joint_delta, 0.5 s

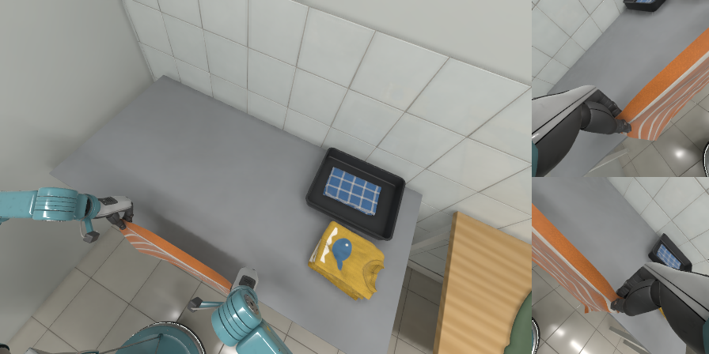R joints 112 52 -72 119 88 -98 64, 474 -201 975, -30 2 -96, 95 5 -29, 0, tips 15 42 125, 19 53 126, 4 46 125. L joints 107 50 -69 117 85 -99 62, 485 196 962, -30 -1 -95, -95 8 30, 0, tips 17 -42 126, 21 -53 126, 5 -49 126. Torso joints 167. Base. Camera 452 -232 1692, 45 15 -88, 44 -89 7

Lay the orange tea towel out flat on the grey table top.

R458464471409473520444500t503520492i500484494m501494496 L466466475412480518445500t500475490i499515494m499508495 B500500500
